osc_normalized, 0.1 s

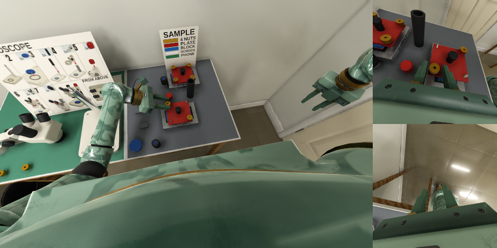R 301 -553 139, 1 0 -100, -87 -49 -1, 37. L 461 16 67, -1 -83 -56, -100 0 1, 36. Base. Camera 122 -12 574, 39 -8 -92, -19 -98 0

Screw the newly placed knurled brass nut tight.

[0.000, 0.000, 0.000, 0.000, 0.000, 0.000, 0.33, -0.005, -0.006, 0.048, 0.077, -0.008, -0.085, 0.23, 0.000, 0.000, 0.000]
